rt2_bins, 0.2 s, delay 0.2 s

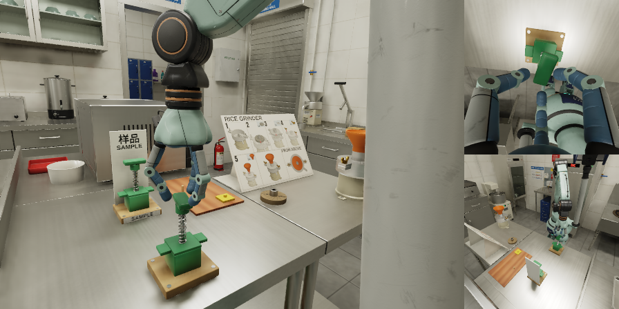R 264 256 177, 0 0 -100, -20 -98 0, 41, tips 0 -29 147, 25 14 146, -24 14 147. Base. Camera -150 365 356, 87 -42 -24, -43 -90 4

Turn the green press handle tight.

0 130 128 128 129 128 218 181 128 128 128 128 128 128 128 128 128 128 128 128
